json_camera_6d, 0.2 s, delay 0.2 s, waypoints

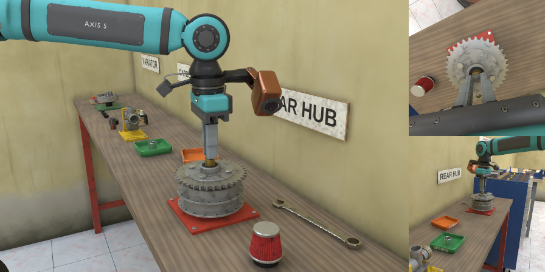R 11 30 743, 3 95 30, -27 -28 92, 16. Camera 385, -3 -95 -30
{"arm": {"position": [0.011, 0.030, 0.743], "rotation": [-0.964, 0.110, -0.244, -0.266, -0.279, 0.923], "gripper": 0.016}}

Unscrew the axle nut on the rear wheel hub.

{"arm": {"position": [0.009, 0.030, 0.742], "rotation": [-0.644, 0.249, -0.724, -0.765, -0.169, 0.622], "gripper": 0.000}}
